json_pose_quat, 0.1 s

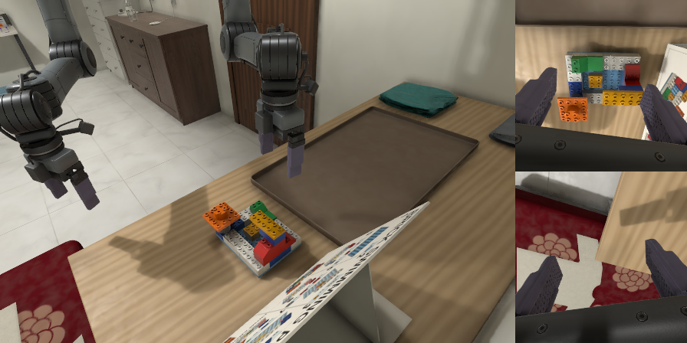R 483 -179 139, 0 0 -100, 50 87 -1, 94. L 506 281 193, 2 -3 -100, 91 42 0, 94. Base. Camera 1018 210 560, -79 3 -61, 10 99 -7
{"right": {"position": [0.483, -0.179, 0.139], "rotation": [0.002, -0.259, -0.966, 0.002], "gripper": 0.094}, "left": {"position": [0.506, 0.281, 0.193], "rotation": [0.014, 0.539, 0.842, -0.007], "gripper": 0.094}, "base": [0.000, 0.000, 0.000]}

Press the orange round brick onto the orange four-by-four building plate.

{"right": {"position": [0.483, -0.180, 0.139]}, "left": {"position": [0.506, 0.285, 0.193], "rotation": [0.014, 0.542, 0.840, -0.007]}}
